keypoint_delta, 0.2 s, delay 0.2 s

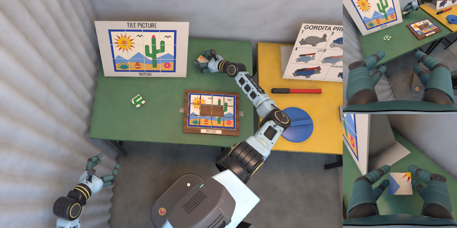R 156 1307 678, -64 56 53, 64 -1 77, 37, tips 19 -27 131, 19 26 130, -19 34 131, -19 -32 131. L -239 1103 128, 42 57 70, 86 0 -51, 61, tips 19 39 131, 19 -38 131, -19 -39 131, -19 39 131. Base. Camera 1368, 0 96 29, 100 0 0

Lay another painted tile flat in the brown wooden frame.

R523485395482499432449499451i500500501m500493499r500507499 L499500500505501498497501503t500500500i500500500m500499500r500500500 B500500500
